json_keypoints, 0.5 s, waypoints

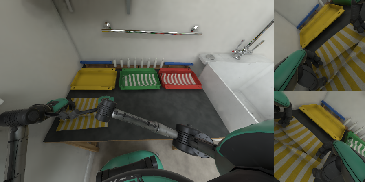R 420 80 22, 0 13 -99, 100 5 1, 34, tips 15 22 124, 24 71 125, 7 71 125, -10 41 66, -21 39 59. L 446 257 23, 2 6 -100, -98 21 -1, 34, tips 15 -23 125, 23 -71 125, 6 -71 125, -10 -40 66, -21 -39 60. Base. Head -14 42. Camera 157 -20 500, 59 -18 -79, -24 -97 4
{"right": {"points": [419.2, 64.3, 140.7, 392.8, 79.2, 21.5, 446.7, 81.6, 22.1], "thumb": [14.5, 22.2, 124.0], "index": [23.6, 71.2, 125.2], "middle": [6.6, 71.1, 125.3], "ring": [-9.6, 40.5, 66.0], "little": [-21.0, 39.2, 59.2]}, "left": {"points": [443.7, 250.1, 142.7, 420.1, 263.0, 22.7, 472.6, 251.9, 23.2], "thumb": [15.0, -22.7, 124.6], "index": [23.4, -71.2, 125.5], "middle": [6.4, -71.4, 125.4], "ring": [-10.1, -40.3, 66.3], "little": [-21.4, -38.9, 59.9]}, "base": [0.0, 0.0, 0.000], "head": [-0.245, 0.733]}

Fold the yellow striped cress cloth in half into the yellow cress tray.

{"right": {"points": [419.3, 64.3, 131.7, 392.8, 79.3, 12.5, 446.9, 81.8, 13.1], "thumb": [14.7, 22.0, 124.0], "index": [23.6, 71.3, 125.2], "middle": [6.5, 71.1, 125.2], "little": [-20.8, 39.1, 59.2]}, "left": {"points": [443.8, 250.2, 132.1, 419.9, 263.2, 12.1, 472.7, 252.0, 12.5], "thumb": [15.0, -22.4, 124.8], "index": [23.4, -71.0, 125.5], "middle": [6.5, -71.0, 125.1], "ring": [-9.7, -40.1, 65.2], "little": [-21.2, -38.9, 60.1]}, "base": [-0.2, -0.6, 0.000]}
